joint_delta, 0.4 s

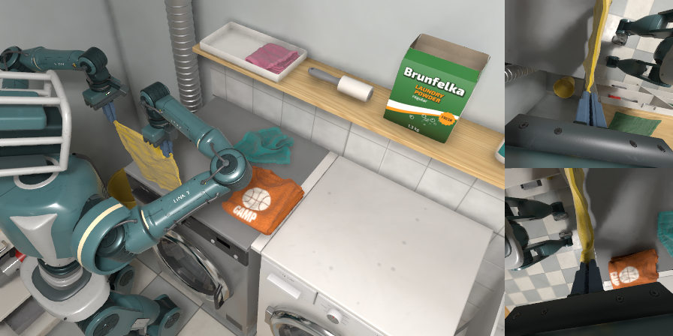R joints 113 29 -86 112 -66 97 -8, 353 -69 1146, 0 0 -100, 100 5 0, 4. L joints 115 49 -85 119 -64 103 -15, 345 177 1156, 0 1 -100, -100 -1 0, 2. Torso joints 424. Base. Camera -145 -765 1998, 53 40 -75, 61 -79 1

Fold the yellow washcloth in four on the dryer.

R463512457573448440540501 L455526479574455453529501 B500500500
